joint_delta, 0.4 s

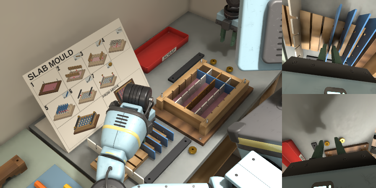R joints 135 46 -89 81 98 -101 -63, 587 -320 98, -1 1 -100, -99 -14 1, 36. L joints 123 56 -78 115 -85 101 -112, 466 268 50, 0 0 -100, 15 -99 0, 17. Torso joints 319. Base. Camera -92 717 971, 55 -46 -70, -66 -75 -2

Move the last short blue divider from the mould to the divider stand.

R504499501498501497499500 L570446524466565557538500 T497 B500500500
